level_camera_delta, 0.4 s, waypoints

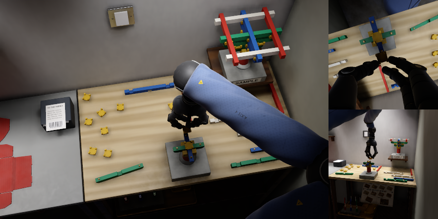R 63 1148 556, -4 100 2, -98 -5 17, 14, tips 0 -23 176, 15 22 178, -15 7 177. Base. Camera 1343, -1 88 47, 100 1 0

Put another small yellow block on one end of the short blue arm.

R500510489499500500486t500504499i500495499m500500499
